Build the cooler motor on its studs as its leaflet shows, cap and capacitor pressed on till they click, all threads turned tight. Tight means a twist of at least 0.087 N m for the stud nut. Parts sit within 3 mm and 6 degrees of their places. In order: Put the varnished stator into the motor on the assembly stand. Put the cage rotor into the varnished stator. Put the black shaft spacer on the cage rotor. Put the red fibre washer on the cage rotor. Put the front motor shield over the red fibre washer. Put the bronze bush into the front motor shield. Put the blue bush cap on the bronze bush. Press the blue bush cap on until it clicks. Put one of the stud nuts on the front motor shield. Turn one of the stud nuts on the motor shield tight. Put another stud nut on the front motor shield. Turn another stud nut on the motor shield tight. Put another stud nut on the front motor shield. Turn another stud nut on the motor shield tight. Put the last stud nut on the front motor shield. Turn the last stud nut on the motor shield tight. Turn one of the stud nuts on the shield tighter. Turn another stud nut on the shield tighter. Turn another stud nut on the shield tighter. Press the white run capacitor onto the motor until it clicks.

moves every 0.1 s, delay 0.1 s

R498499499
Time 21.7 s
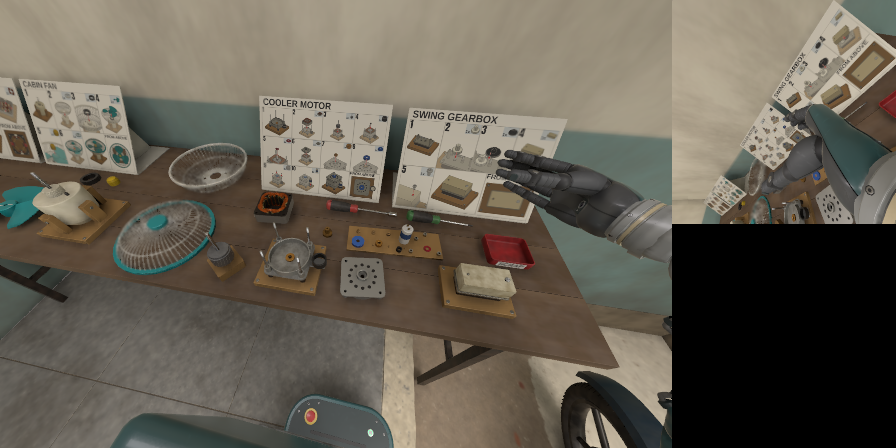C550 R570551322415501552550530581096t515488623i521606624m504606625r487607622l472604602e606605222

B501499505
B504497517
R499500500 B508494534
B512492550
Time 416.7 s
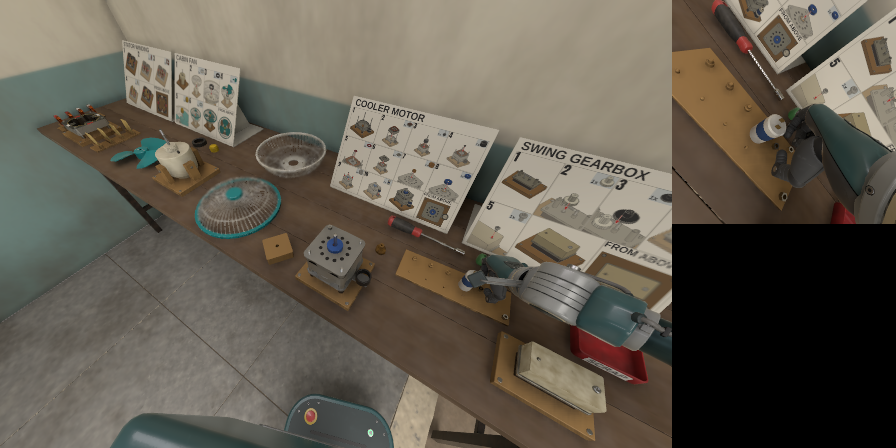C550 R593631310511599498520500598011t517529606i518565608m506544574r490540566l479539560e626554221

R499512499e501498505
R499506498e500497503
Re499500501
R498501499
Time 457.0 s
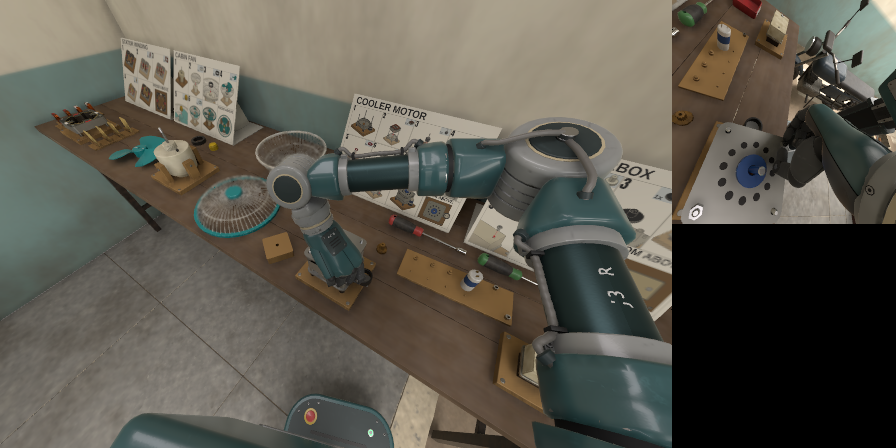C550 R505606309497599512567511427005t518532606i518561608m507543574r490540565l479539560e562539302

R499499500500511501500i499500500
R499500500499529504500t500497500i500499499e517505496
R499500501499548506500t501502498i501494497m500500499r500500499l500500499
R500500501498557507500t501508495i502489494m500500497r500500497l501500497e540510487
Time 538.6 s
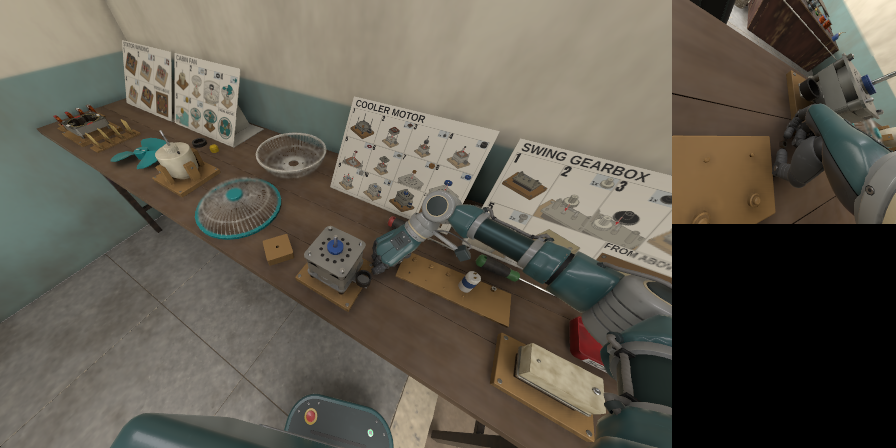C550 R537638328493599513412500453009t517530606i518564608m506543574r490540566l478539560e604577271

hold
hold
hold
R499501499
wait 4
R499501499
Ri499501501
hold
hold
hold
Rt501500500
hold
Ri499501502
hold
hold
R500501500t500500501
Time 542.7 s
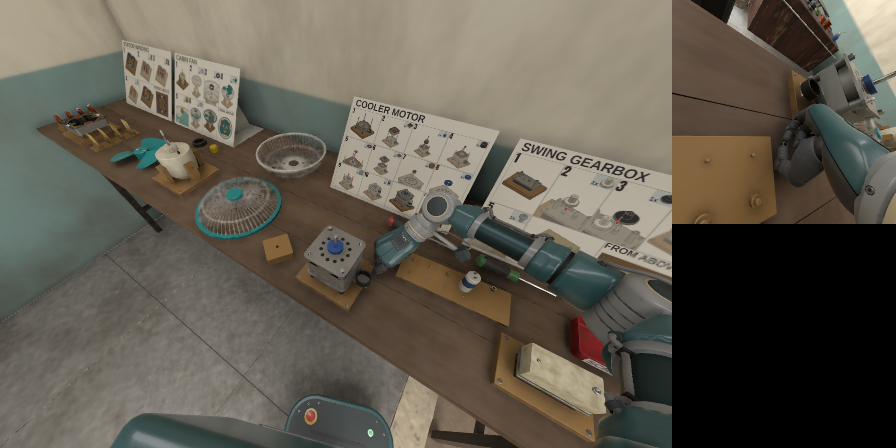C550 R537639328493599512412500453000t518535606i519556607m506543567r490540560l479539554e604576272

R499499499
R499498499m500501498l500501499
R499497499
R499495500m500501499r499501499l500501499
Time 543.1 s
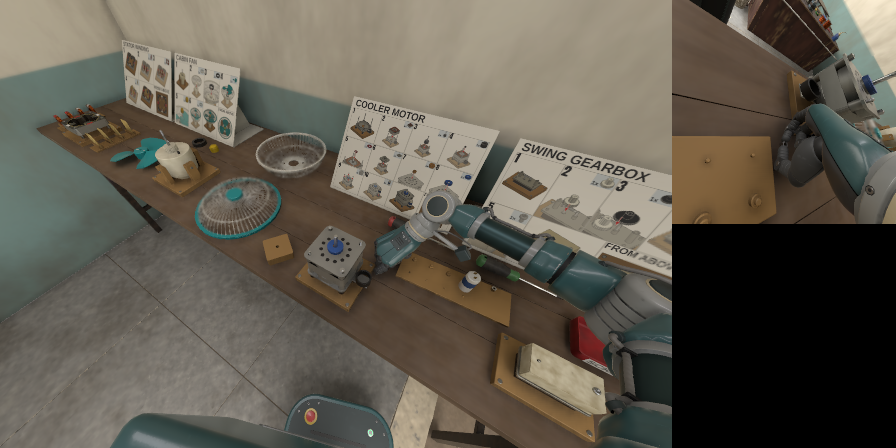C550 R537638328493599512412500453000t517535606i519556608m506544564r490541557l479540552e604576272

R499493500
R499493499
R499494499r500502499l500501500
hold
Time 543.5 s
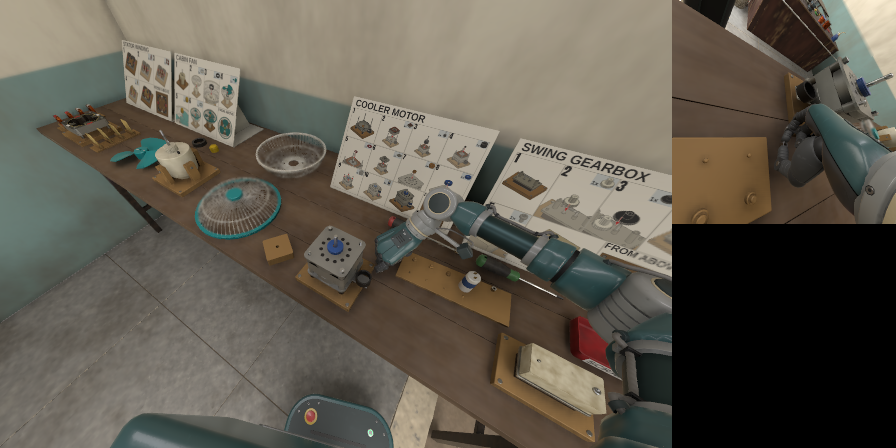C550 R537636328493599513412500453000t517535606i519556608m506545563r490542556l478541551e605575271

hold
hold
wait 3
R499488499500502500500
R499475499499504500500
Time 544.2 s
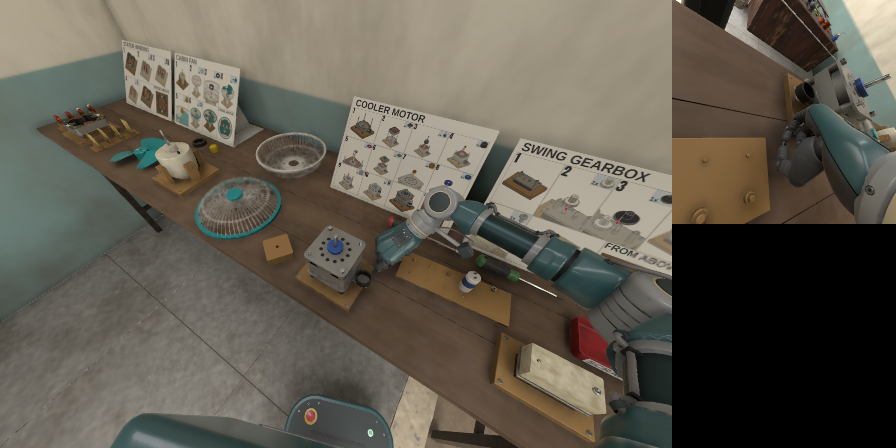C550 R537635328493599513412500453000t517535606i519556608m506545563r490543556l478542551e605575272

R499463499499507500500
R499457499499509501500e510481494
R499453499499511501500
R498453499499512501500
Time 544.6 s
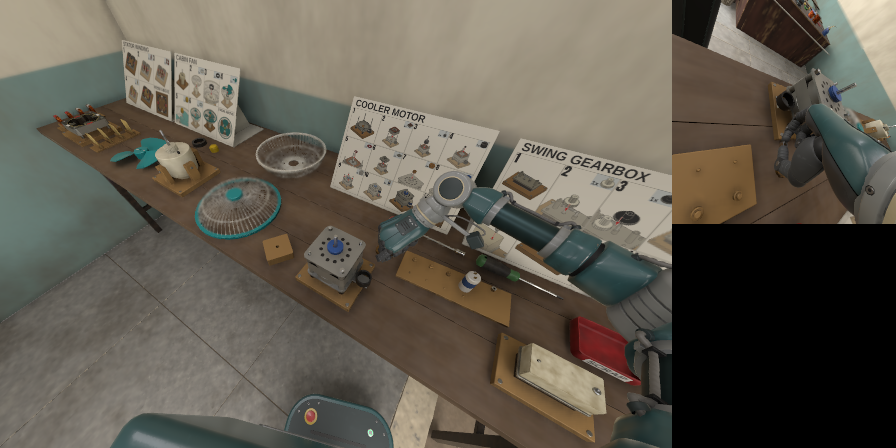C550 R537621328494599512408499462000t517535606i519556608m506545563r490543556l478542551e608569270

R494454499499515501500
R487456499499518500500
R476465499499524499500e502480501
R466477498499530498500e499479505
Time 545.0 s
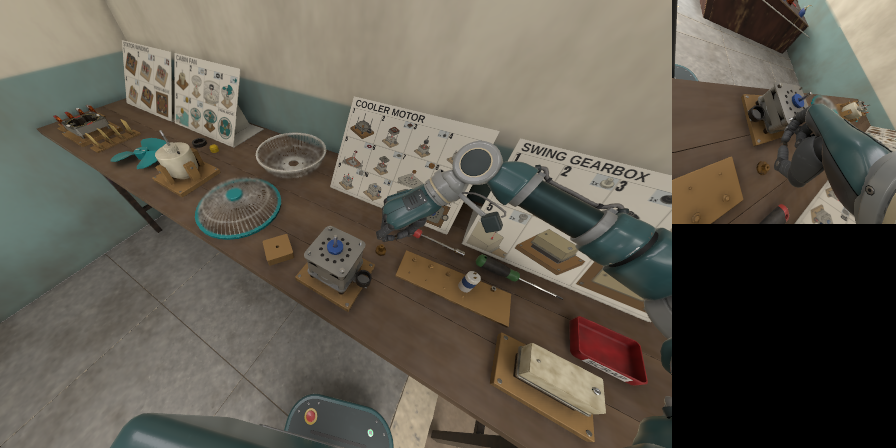C550 R534602328495599512401497483000t517535606i519556608m506545563r490543556l478542551e611562268

R461491498500533497500
R461503497501532497500
R474514498501523499500t501504498i500495497
R488520498501513501500
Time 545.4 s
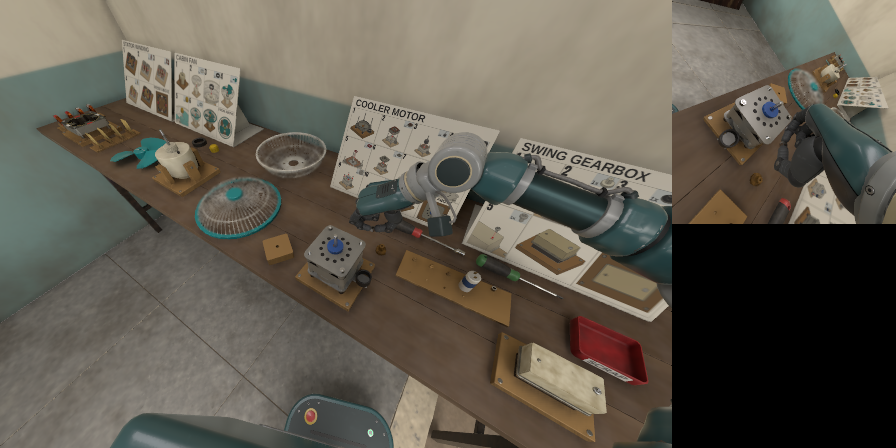C550 R520597328505599512404501528000t517535606i519556608m506545563r490543556l478542551e609553273

R497518499501507501500
R499512499
R498506499500501500500
hold
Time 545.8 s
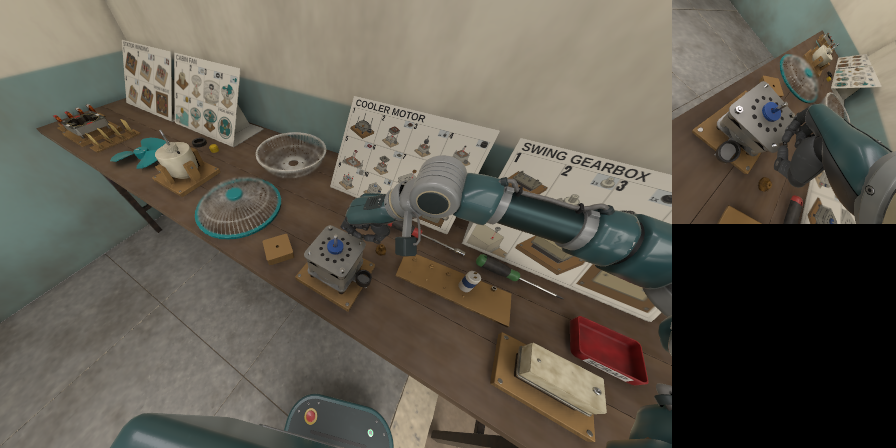C550 R517603328506599513409500540000t518535606i519556608m506545563r490543556l478542551e608556273

hold
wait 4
R499502500
R499504500
R499505499
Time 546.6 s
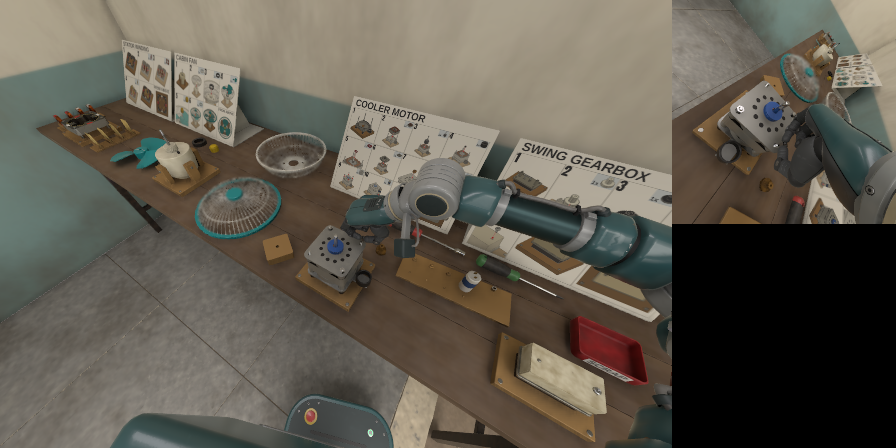C550 R517604328506599513409500541000t518535606i519556608m506545563r490543556l478542551e608556273

R499505499
R499504499
hold
R498501499
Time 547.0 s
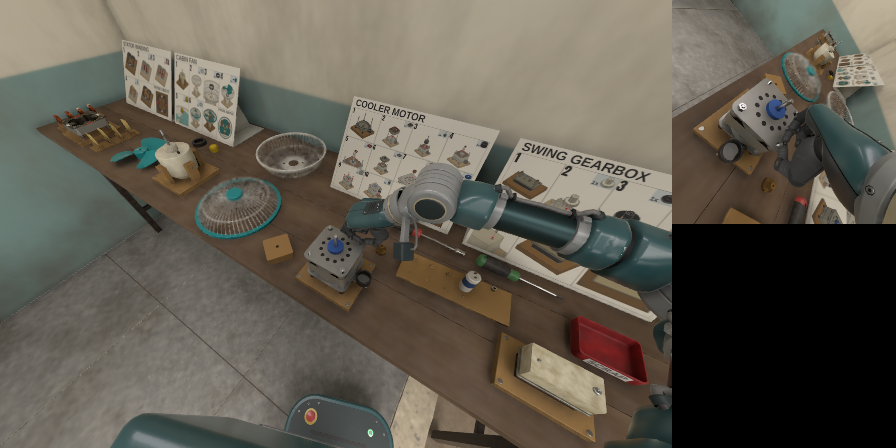C550 R517606328506599513409500541000t518535606i519556608m506545563r490543556l478542551e608558273

R498502499
hold
hold
hold
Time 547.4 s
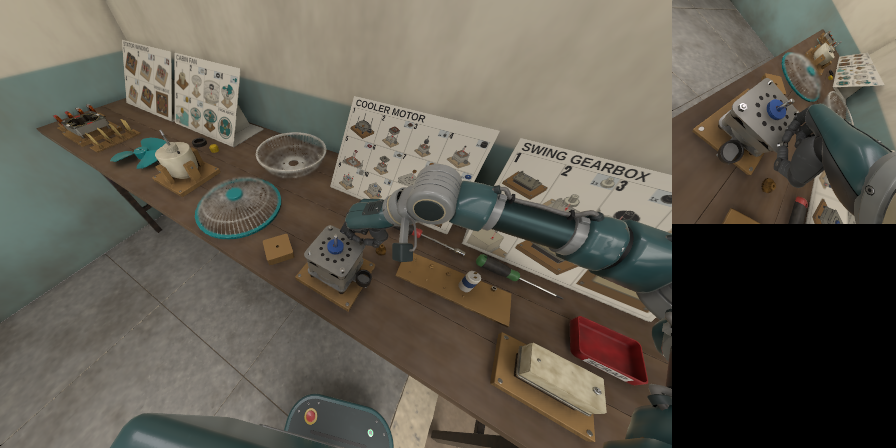C550 R517607328505599513409500541000t518535606i519556607m506545563r490543556l478542551e608558273

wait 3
R499500500
R499498500
hold
R498499500
R498500500
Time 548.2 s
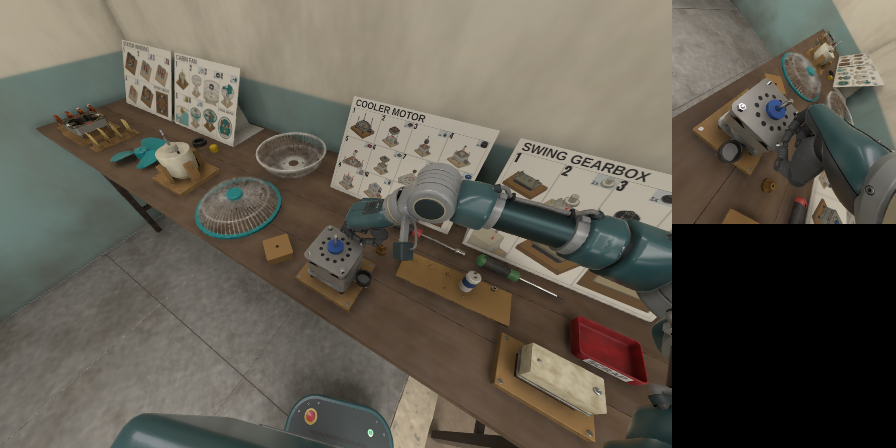C550 R517606328506599513409500541000t518535606i519556607m506545563r490543556l478542551e608558273

R499501500
R499502499
R499502499
hold
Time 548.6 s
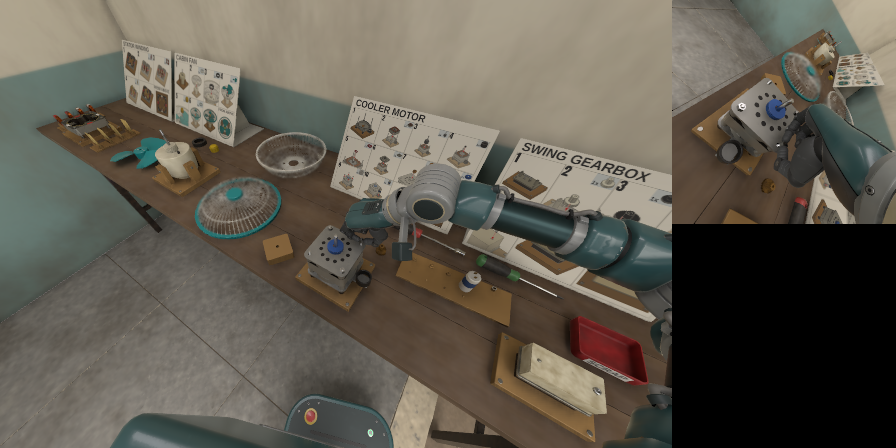C550 R517607328506599513409500541000t518535606i519556607m506545563r490543556l478542551e608558273

hold
hold
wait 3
R499501499
hold
